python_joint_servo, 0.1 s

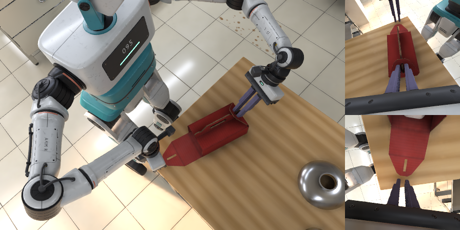R joints 108 47 -127 130 -95 64 19, 331 -195 23, -1 0 -100, 87 -49 0, 14. L joints 80 33 -79 71 -65 88 -82, 496 100 111, -28 -50 -82, -87 49 0, 14. Torso joints 371. Base. Camera 633 -328 1063, -32 28 -91, 82 56 -12
right.servo_j([1.885, 0.816, -2.213, 2.262, -1.660, 1.125, 0.337])
right.gripper.move(0.014)
left.servo_j([1.395, 0.577, -1.376, 1.242, -1.136, 1.529, -1.434])
left.gripper.move(0.014)
torso.move(0.371)
base.move(0.000, 0.000, 0.000)

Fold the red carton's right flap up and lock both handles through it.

right.servo_j([1.841, 0.824, -2.193, 2.255, -1.697, 1.128, 0.343])
left.servo_j([1.392, 0.575, -1.379, 1.241, -1.140, 1.525, -1.435])
torso.move(0.373)
